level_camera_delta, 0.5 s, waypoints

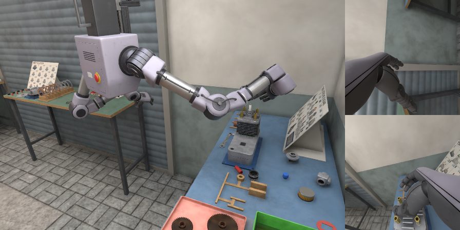R 392 424 1093, -64 63 45, 61 5 79, 51, tips 15 13 124, 24 80 126, 5 76 125, -11 40 66, -27 37 59. L -237 597 1494, -24 74 63, -90 8 -44, 96, tips 15 12 123, 26 -105 124, 5 -106 125, -16 -106 122, -40 -102 103. Base. Camera 707, -2 42 91, 100 6 0

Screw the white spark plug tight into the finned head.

R499492501494472469475t500512500i499486500m500490500r500500499l500500499 L500500500 B500500500
